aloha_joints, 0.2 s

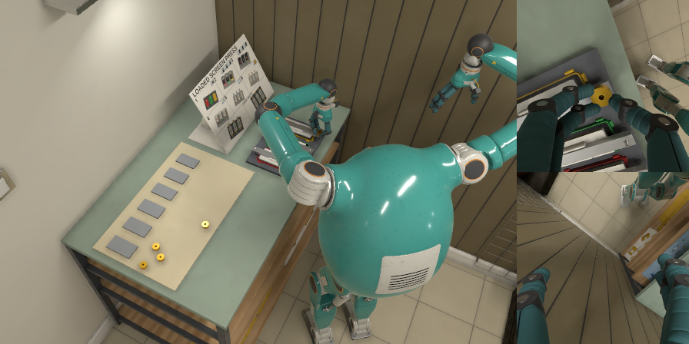R joints -20 109 65 122 -55 106 137, 267 -349 1153, 0 0 -100, 0 100 0, 126, tips 0 -75 146, 12 74 147, -12 74 147. L joints 92 30 -80 78 -95 80 -91, 502 18 858, 1 1 -100, -93 -37 -1, 12, tips 0 15 144, 12 -18 147, -12 -10 145. Torso joints 471. Base. Camera -711 571 2262, 60 -15 -79, -23 -97 0
[1.598, 0.523, -1.400, 1.362, -1.650, 1.403, -1.591, 0.10, 0.000, 0.015, 0.144, 0.012, -0.018, 0.147, -0.012, -0.010, 0.145, -0.345, 1.910, 1.141, 2.125, -0.964, 1.850, 2.394, 1.00, 0.000, -0.075, 0.146, 0.012, 0.074, 0.147, -0.012, 0.074, 0.147, 0.471, 0.000, 0.000, 0.000]

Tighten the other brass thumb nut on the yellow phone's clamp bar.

[1.600, 0.514, -1.400, 1.352, -1.648, 1.402, -1.601, 0.00, 0.000, -0.006, 0.134, 0.012, 0.004, 0.138, -0.012, 0.000, 0.141, -0.346, 1.910, 1.140, 2.124, -0.965, 1.850, 2.391, 1.00, 0.000, -0.075, 0.146, 0.012, 0.074, 0.147, -0.012, 0.074, 0.147, 0.471, 0.000, 0.000, 0.000]
